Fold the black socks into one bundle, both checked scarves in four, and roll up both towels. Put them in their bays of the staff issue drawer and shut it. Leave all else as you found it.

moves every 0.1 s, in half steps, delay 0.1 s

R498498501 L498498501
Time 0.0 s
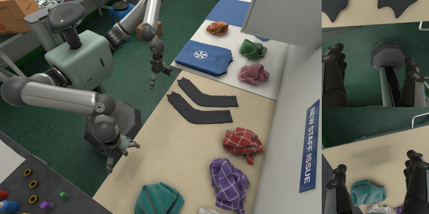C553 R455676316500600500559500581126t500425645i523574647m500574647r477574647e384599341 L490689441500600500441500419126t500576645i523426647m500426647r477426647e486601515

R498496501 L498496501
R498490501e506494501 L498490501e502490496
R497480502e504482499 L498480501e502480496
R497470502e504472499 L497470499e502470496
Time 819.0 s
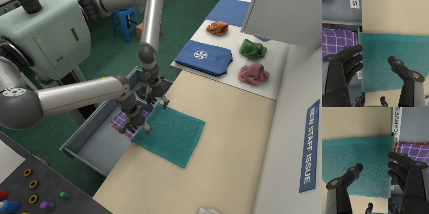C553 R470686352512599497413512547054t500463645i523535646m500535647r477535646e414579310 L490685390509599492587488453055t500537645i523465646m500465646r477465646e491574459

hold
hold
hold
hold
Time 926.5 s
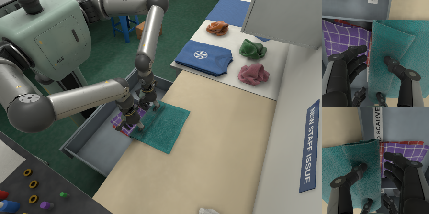C553 R459695362501600503412500547035t500473644i523526646m500526646r477526647e417586311 L478695392499600498588499453035t500527644i523474646m500474646r477474646e492586456

R495504503496500493500 L494506506496500493500
R493506504492500484500t500500501m500501500 L493508504492500486500
R491508505490502481500i500501500r500501500 L491510505492500484500
R493508504492502481500t500499500i500501500m500502500r500502500 L492510506492500484500t500500501i500499500
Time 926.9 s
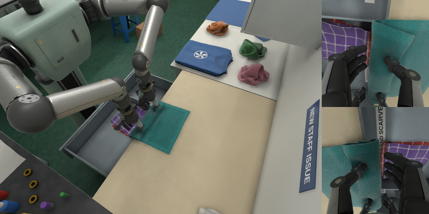C553 R459696362509600498412509547036t500472645i523526646m500526646r477526647e416586311 L477696392507600493588491453036t500527645i523474646m500474646r477474646e492586457

R493508504491500482500t500499500i500501500e505500504 L492510506491498482500
R495508503491500482500t500499500i500501500e510502510 L493510504491498482500m500499500r500499500
R495508503491500482500t500498500i500502500m500501500r500501500e511504512 L494510506491500482500t500499500i500499500
R495508503491500482500t500497500m500501500r500501500e511508512 L494510506492500484500t500501500i500499500m500498500r500498500
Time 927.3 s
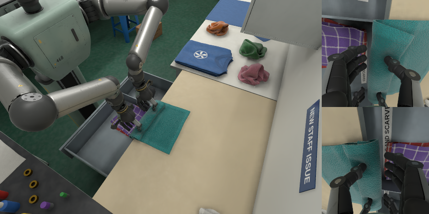C553 R458697363523597491415524547039t500471645i523527646m500528646r477528647e417586312 L477697393521597486586475455038t500528645i523473646m500473646r477473646e492586457

R495508503492500484500t500496500i500502500m500502500r500502500 L493510504492500484500i500499500
R495508503492502484500m500501500r500501500 L495510503492500484500m500499500r500499500
R497508504491502482500 L497510504492500481500
R499508503490500481500 L497510504491498480500t500499500
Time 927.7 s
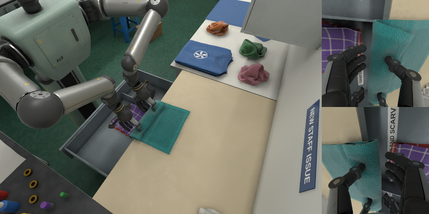C553 R457699363535593484419538545043t500469645i523529646m500529646r477529647e420588315 L476698393533592479582461457040t500530645i523472646m500472646r477472646e492588455

R498508501489500479500 L499510503489498479500
R498508501488500477500 L498510501489500479500e490516464
R497508504488500477500 L499510503490500481500e491518462
R499508503490500481500 L498510501490500481500t500499500e491530466
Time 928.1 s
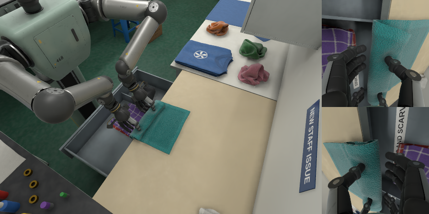C553 R457700363549584477426554541043t500468645i523530646m500529646r477529647e424592321 L476699393547584472575446461040t500530645i523472646m500472646r477472646e491592448

R499504503493500488500t500500501 Le500540496
L498504501498498496500e507548526
Le509556543
Rt500502500 L498502501502500499500e506556542
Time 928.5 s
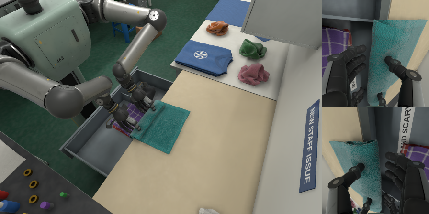C553 R458701363555579473431561538044t500467645i523530646m500529646r477529647e428595327 L476700393553579469571439464040t500530645i523472646m500472646r477472646e490599447

R500502500499500498500t500503500i500497500m500498500r500498500 L501504502501500497500t500497500i500502500m500502500r500502500e503548530
R503500501497500495500t500503499i500499500m500499500r500499500 L503502501497500495500i500501500m500501500r500501500e499518507
R503500501498502492500t500506499i500497500m500497500r500497500 L503502501496500493500t500499500e494504489
R498498501500500500500t500503500m500498500 L498498501500500500500t500497500i500503500m500503500r500503500e499500503
